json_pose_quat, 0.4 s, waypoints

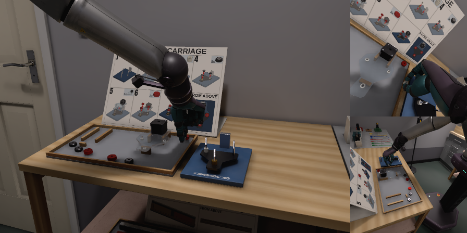R 671 -143 56, 0 0 -100, 99 12 0, 1, tips 15 34 124, 16 56 126, 7 45 63, -10 42 56, -22 42 51. Camera -26 -503 388, 83 46 -33, 48 -88 -2
{"arm": {"position": [0.671, -0.143, 0.056], "rotation": [0.000, -0.664, -0.747, -0.002], "gripper": 0.001, "thumb": [0.015, 0.034, 0.124], "index": [0.016, 0.056, 0.126], "middle": [0.007, 0.045, 0.063], "ring": [-0.010, 0.042, 0.056], "little": [-0.022, 0.042, 0.051]}}

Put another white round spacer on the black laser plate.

{"arm": {"position": [0.668, -0.186, 0.102], "rotation": [-0.069, -0.731, -0.678, -0.042], "gripper": 0.000, "thumb": [0.016, 0.043, 0.121], "index": [0.018, 0.047, 0.123], "ring": [-0.011, 0.042, 0.056], "little": [-0.021, 0.041, 0.051]}}
